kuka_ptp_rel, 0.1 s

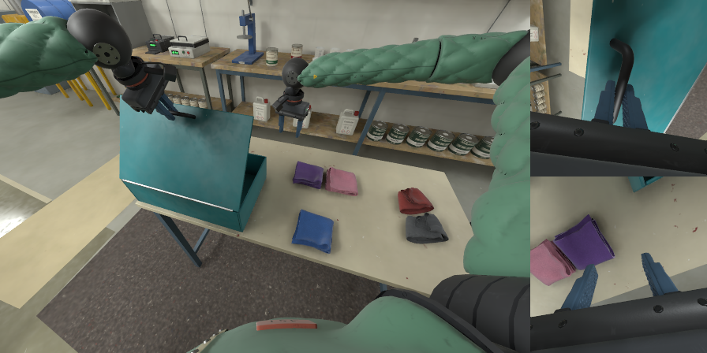R joints 109 50 -113 110 -81 79 -82, 737 -244 223, 0 0 -100, 67 75 0, 60. L joints 101 53 -85 125 84 -78 -45, 682 143 369, 39 -21 -90, -78 44 -45, 12. Torso joints 686. Base. Head -12 46. Camera 136 -17 629, 68 -14 -72, -21 -98 0

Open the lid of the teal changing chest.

L: PTP_REL {A1 0.06, A2 0.29, A3 0.21, A4 0.16, A5 0.56, A6 -0.11, A7 -0.21}
L: GRIP(7.8)
